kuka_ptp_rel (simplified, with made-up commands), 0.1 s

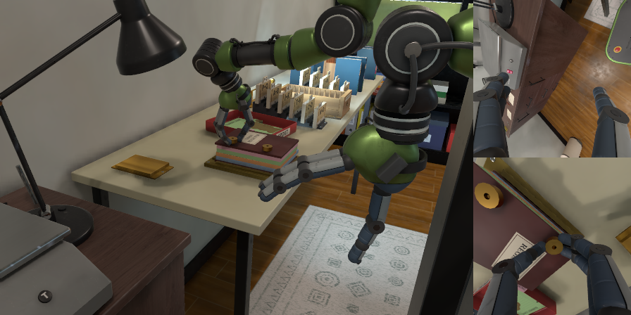R joints 25 6 75 -30 -106 -52, 385 -407 890, 0 -1 -100, 91 42 0, 18, tips 0 -17 145, 12 18 146, -12 19 147. L joints -14 -49 136 1 -91 14, 233 219 1014, 59 -1 -81, -81 0 -59, 126, tips 0 75 145, 12 -74 147, -12 -74 147. Torso joints 826. Base. Camera 306 674 1286, 6 -92 -39, -100 -8 3

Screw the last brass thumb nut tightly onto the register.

R: PTP_REL {A1 -1.13, A2 -1.67, A3 2.07, A4 -3.63, A5 4.51, A6 -8.28}
R: GRIP(23.7)
R: SET_thumb({thumb_x 0.0, thumb_y -1.4, thumb_z 0.2})
R: SET_index({index_x 0.0, index_y 1.6, index_z 0.2})
R: SET_middle({middle_x 0.0, middle_y 2.1, middle_z 0.2})
L: PTP_REL {A1 0.12, A2 -0.04, A3 0.01, A4 0.00, A5 0.04, A6 -0.12}
